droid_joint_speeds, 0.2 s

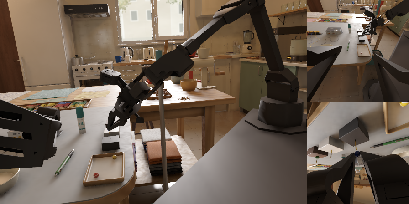R joints 56 27 97 -57 30 73, 441 -60 70, 67 23 -71, -42 90 -10, 11. L joints 49 -40 158 -11 -8 178, 258 232 198, 59 -73 -34, -80 -56 -21, 66. Camera -43 345 288, 60 -76 -24, -79 -61 -6

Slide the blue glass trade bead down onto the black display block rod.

[0.00, 0.01, 0.06, -0.24, -0.06, 0.24, 0.88, 0.00, 0.00, 0.00, 0.00, 0.00, 0.00, 0.00]
